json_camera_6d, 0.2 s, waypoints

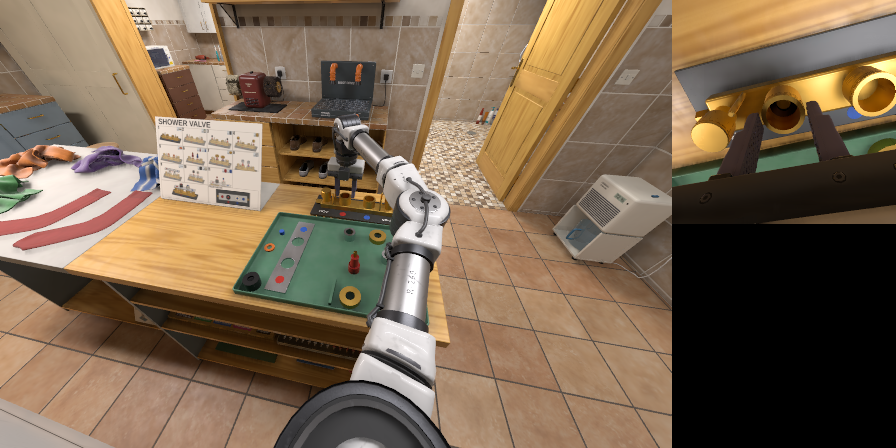R 34 -109 786, 1 73 68, 97 15 -17, 44. Base. Camera 1380, 0 -74 -67
{"arm": {"position": [0.034, -0.109, 0.786], "rotation": [0.224, -0.663, 0.714, 0.975, 0.148, -0.168], "gripper": 0.044}, "base": [0.000, 0.000, 0.000]}

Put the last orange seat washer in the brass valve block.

{"arm": {"position": [0.032, -0.124, 0.771], "rotation": [0.138, -0.674, 0.726, 0.990, 0.090, -0.104], "gripper": 0.044}, "base": [0.000, 0.000, 0.000]}
